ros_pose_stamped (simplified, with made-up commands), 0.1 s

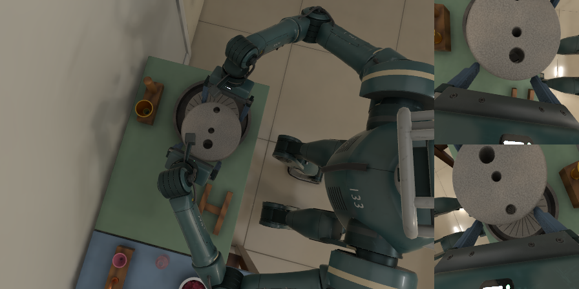R 447 -118 886, 7 44 -90, 98 -19 -2, 110. L 478 36 886, -10 -44 -89, -98 20 1, 110. Base. Camera 404 137 1796, 4 -16 -99, -97 -26 1
right_pose: {position: {x: 0.4473, y: -0.1178, z: 0.8861}, orientation: {x: -0.754, y: -0.616, z: -0.171, w: 0.151}}
right_gripper: {position: 0.1100}
left_pose: {position: {x: 0.4782, y: 0.0362, z: 0.8863}, orientation: {x: 0.618, y: -0.752, z: 0.142, w: 0.181}}
left_gripper: {position: 0.1100}
base: {forward: 0.0000, left: 0.0000, turn_left: 0.000}

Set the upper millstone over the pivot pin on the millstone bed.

right_pose: {position: {x: 0.4487, y: -0.1039, z: 0.8928}, orientation: {x: -0.749, y: -0.610, z: -0.198, w: 0.166}}
left_pose: {position: {x: 0.4721, y: 0.0178, z: 0.8930}, orientation: {x: 0.609, y: -0.749, z: 0.165, w: 0.201}}
left_gripper: {position: 0.1099}
